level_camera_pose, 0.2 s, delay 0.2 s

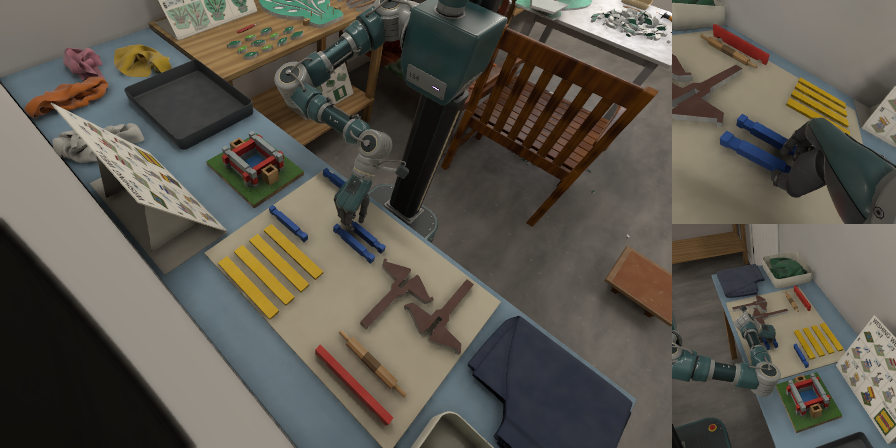R 104 793 555, 16 98 -14, -69 1 -72, 13, tips 15 27 124, 15 66 126, 6 44 74, -10 40 66, -21 39 60. Base. Camera 835, 5 82 57, 100 -6 0
R526698389516598486431501428013t500500500i500500500m500500500r500500500l500500500 B500500500

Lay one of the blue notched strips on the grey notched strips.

R526701389516598486431500428013r500500499
